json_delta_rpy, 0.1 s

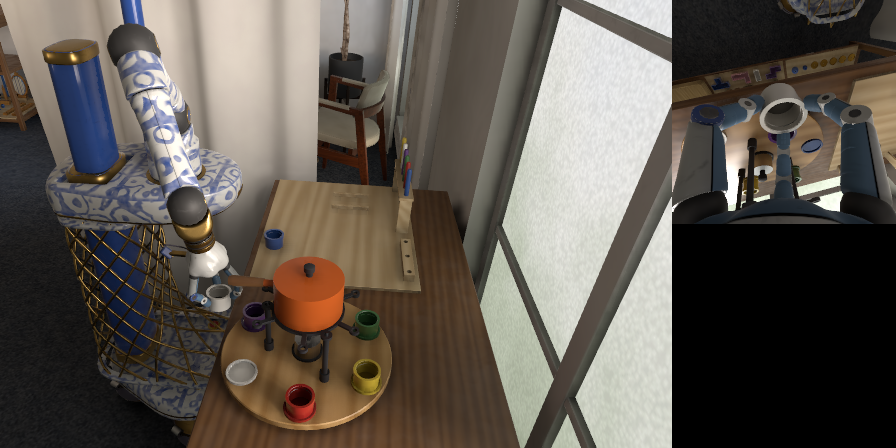R 274 -382 99, 12 16 -98, 60 77 20, 50, tips 0 -33 146, 29 17 146, -29 16 146. Base. Camera 556 -1214 840, -3 84 -54, 100 7 5

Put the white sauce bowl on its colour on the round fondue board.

{"arm": {"position": {"x": 0.3, "y": -22.6, "z": -0.9}, "rotation": {"roll": 0.6, "pitch": -0.3, "yaw": -4.0}, "grip": 0.25}}
